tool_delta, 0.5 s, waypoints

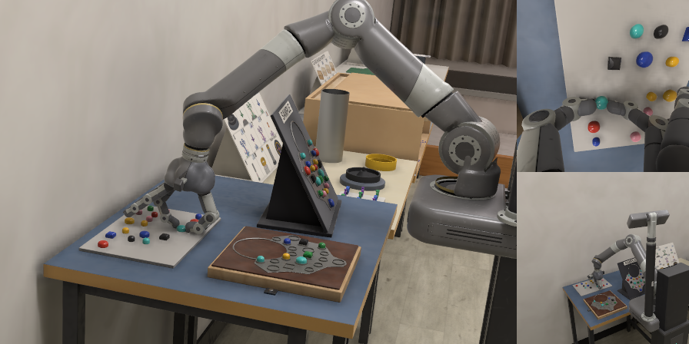R -130 670 1719, -13 99 4, -95 -14 28, 15, tips 0 -22 158, 30 123 159, 0 16 160, -30 123 159. Camera 1525, 2 29 96, 100 -8 0

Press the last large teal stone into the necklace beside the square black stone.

R503482465500500500485t500502499i500492507m500495498r500490507
